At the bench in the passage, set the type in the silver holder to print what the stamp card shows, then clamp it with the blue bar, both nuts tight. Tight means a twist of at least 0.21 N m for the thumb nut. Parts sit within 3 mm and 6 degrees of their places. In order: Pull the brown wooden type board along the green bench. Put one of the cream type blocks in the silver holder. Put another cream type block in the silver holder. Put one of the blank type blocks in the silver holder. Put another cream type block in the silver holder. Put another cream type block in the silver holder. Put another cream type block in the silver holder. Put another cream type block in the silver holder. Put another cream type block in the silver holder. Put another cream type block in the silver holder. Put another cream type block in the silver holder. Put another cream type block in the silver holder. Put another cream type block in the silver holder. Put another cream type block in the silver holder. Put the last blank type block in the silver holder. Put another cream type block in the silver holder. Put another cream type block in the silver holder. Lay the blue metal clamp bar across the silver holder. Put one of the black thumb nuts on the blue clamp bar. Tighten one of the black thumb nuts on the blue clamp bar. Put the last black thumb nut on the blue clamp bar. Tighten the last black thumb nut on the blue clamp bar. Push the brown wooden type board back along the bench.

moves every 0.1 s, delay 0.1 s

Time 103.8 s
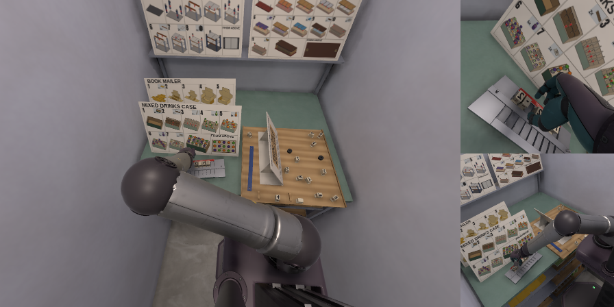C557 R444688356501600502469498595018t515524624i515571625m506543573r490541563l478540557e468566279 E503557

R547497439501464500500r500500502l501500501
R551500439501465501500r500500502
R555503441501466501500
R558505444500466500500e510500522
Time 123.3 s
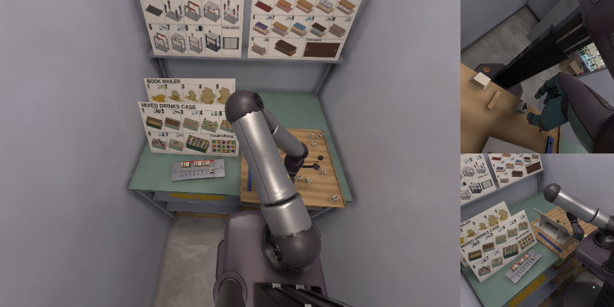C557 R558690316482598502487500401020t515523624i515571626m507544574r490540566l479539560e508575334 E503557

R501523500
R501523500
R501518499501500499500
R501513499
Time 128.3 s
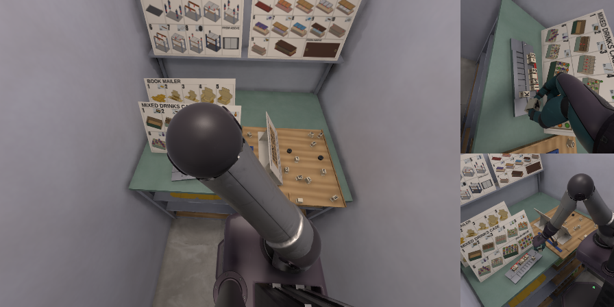C557 R480675344519598510418510557009t515531624i515564625m507545563r490542556l478542551e491543284 E503557

R437516536500536498500
R439519535500536498500
R445521531499535499500
R454521525499533499500
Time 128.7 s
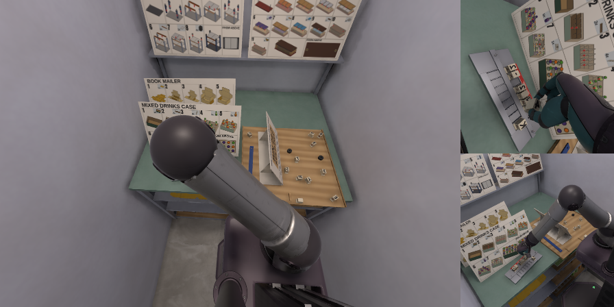C557 R458681356523597500451512586009t515531624i515564625m507545563r490542556l478542551e483552287 E503557

R466519518500529500500
R478516511500525500500
R488512506501519500500
R495508503500513500500
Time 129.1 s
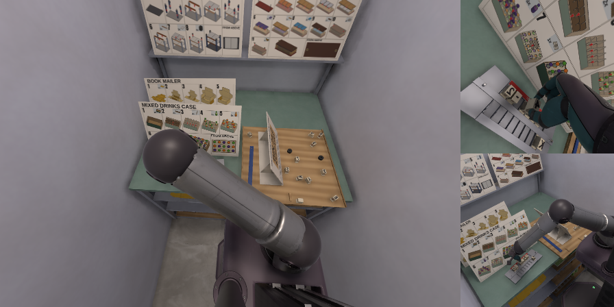C557 R447688362522597491483513598009t515531624i515564625m507545563r490542556l478542551e474564291 E503557

R499505501501507500500
hold
hold
hold
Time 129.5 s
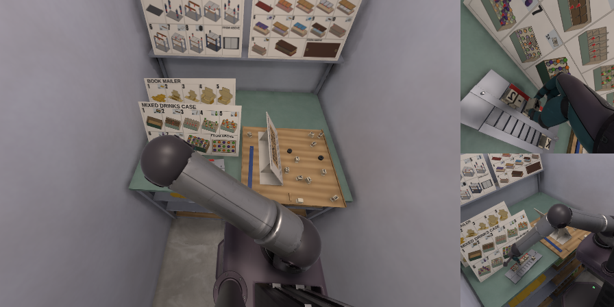C557 R446690362521597490492512599009t515531624i515564625m507545563r490542556l478542551e471568291 E503557

R500506499500499500500
R500513499499498501500
R500517499
R501515499
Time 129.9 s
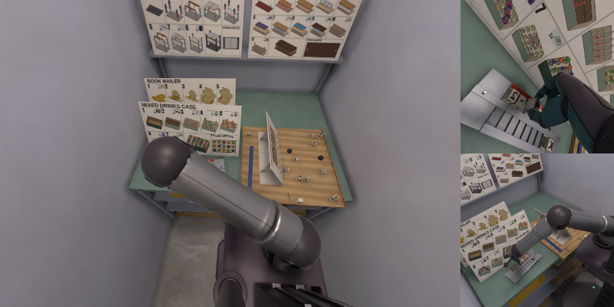C557 R445693362521597489491513599009t515531624i515564625m507545563r490542556l478542551e470570291 E503557

R501511499
R501507499
R500505499
R501504499
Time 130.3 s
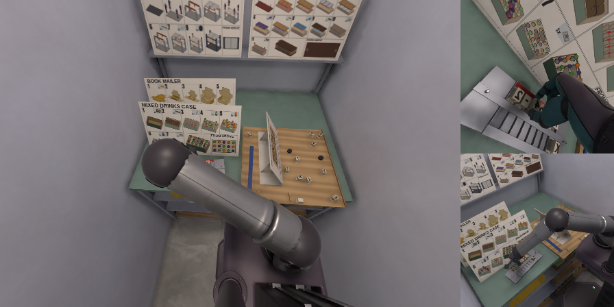C557 R445697362520597489491513599009t515531624i515564625m507545563r490542556l478542551e468573292 E503557

R501503500
R501502501501500500500
R501501500503500500500
R501502498506500501500
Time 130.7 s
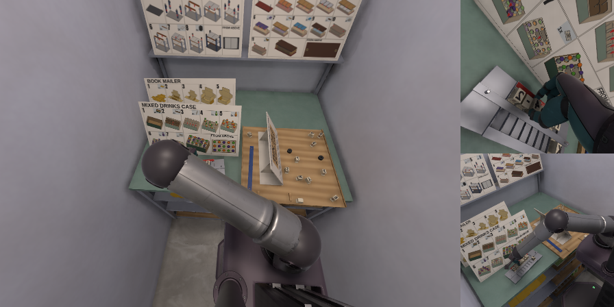C557 R445698363520597489491513599009t515530624i515564625m507545563r490542556l478542551e468574293 E503557

R502502496509501501500
R501502496510500501500
R501501496509500501500
R501500497506500501500
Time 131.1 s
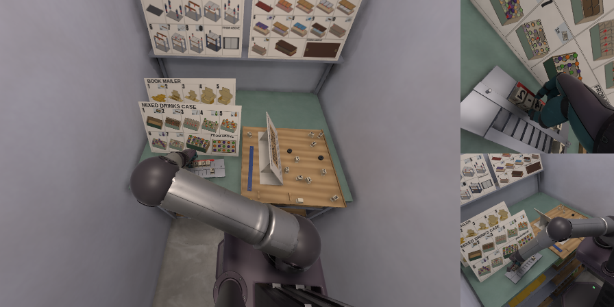C557 R446699362519598499491503600009t515530624i515564625m507545563r490542556l478542551e463578285 E503557

hold
hold
hold
Rt502515496i502486496r500501500
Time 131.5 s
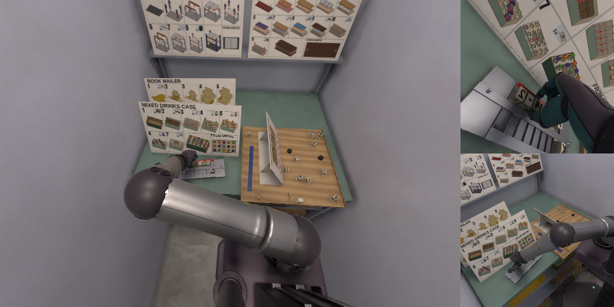C557 R445699362518598503491499600009t515530624i515564625m507545563r490542556l478542551e461580279 E503557

Rt501505499i501495499
Rt500499500i500501500r500499500
Rt500497500i500503500r500499500
Rt500496500i500504500
hold
